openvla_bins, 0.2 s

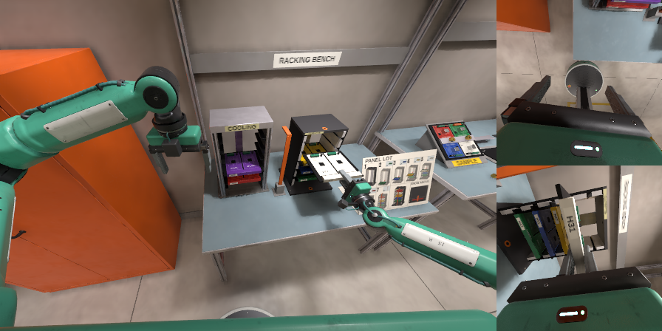R 392 40 701, -17 -68 72, 0 -73 -69, 18. L -171 8 461, 0 73 68, 100 -2 2, 110. Base. Camera 1529, 0 -73 -68

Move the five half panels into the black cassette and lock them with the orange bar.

127 124 133 128 127 129 1 128 128 128 128 128 128 255 128 128 128
